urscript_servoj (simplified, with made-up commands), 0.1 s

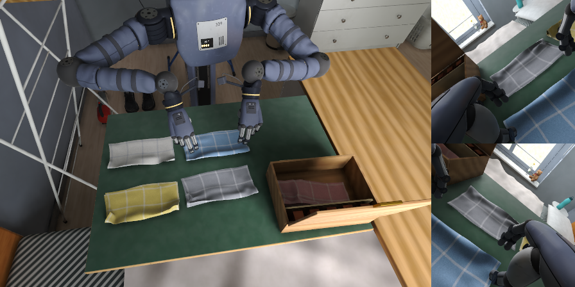R joints 83 63 -86 130 -129 71 -105, 487 -197 89, 3 12 -99, 100 0 3, 43, tips 15 18 125, 24 76 126, 6 76 125, -10 40 66, -21 39 60. L joints 71 24 -73 113 43 -85 69, 510 -17 91, 0 -12 -99, -97 24 -3, 43, tips 15 -18 124, 24 -76 126, 6 -76 126, -10 -40 66, -21 -39 59. Torso joints 577. Base. Camera 998 -274 799, -55 18 -82, 31 95 0
right: servoj([1.4497, 1.1062, -1.5095, 2.2712, -2.2548, 1.2311, -1.8283])
right: rq_move(140)
right: set_thumb([0.015, 0.018, 0.125])
right: set_index([0.024, 0.076, 0.126])
right: set_middle([0.006, 0.076, 0.125])
right: set_ring([-0.010, 0.040, 0.066])
right: set_little([-0.021, 0.039, 0.060])
left: servoj([1.2417, 0.4234, -1.2681, 1.9771, 0.7532, -1.4897, 1.2116])
left: rq_move(140)
left: set_thumb([0.015, -0.018, 0.124])
left: set_index([0.024, -0.076, 0.126])
left: set_middle([0.006, -0.076, 0.126])
left: set_ring([-0.010, -0.040, 0.066])
left: set_little([-0.021, -0.039, 0.059])
set_torso([0.577])
set_base([0.000, 0.000, 0.0000])

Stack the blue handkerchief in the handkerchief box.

right: servoj([1.4407, 1.0964, -1.5140, 2.2599, -2.2665, 1.2256, -1.8253])
right: rq_move(147)
right: set_thumb([0.015, 0.022, 0.125])
right: set_index([0.024, 0.075, 0.126])
right: set_middle([0.006, 0.075, 0.125])
left: servoj([1.2326, 0.4248, -1.2730, 1.9664, 0.7444, -1.4756, 1.2056])
left: rq_move(144)
left: set_thumb([0.015, -0.020, 0.124])
left: set_index([0.024, -0.075, 0.126])
left: set_middle([0.006, -0.075, 0.126])
set_base([0.000, 0.000, -0.0002])
